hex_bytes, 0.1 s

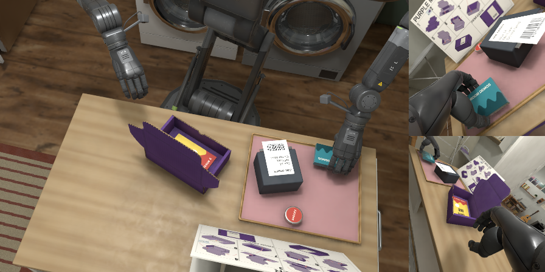R -147 1027 724, 12 97 -23, 47 -26 -84, 30, tips 15 24 124, 21 69 125, 4 69 125, -12 70 122, -28 72 109. L 455 1124 550, 3 100 -1, 30 0 95, 65, tips 15 1 124, 21 -79 125, 4 -79 125, -13 -78 122, -28 -90 109. Base. Camera 1988, 4 87 48, 100 -5 0

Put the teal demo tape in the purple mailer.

8007F27F9800800800B078008008008008008008008008008008008008008008008BA7D473880A7FD81878D7F37FD804800800800800800800800800800800800800800800800
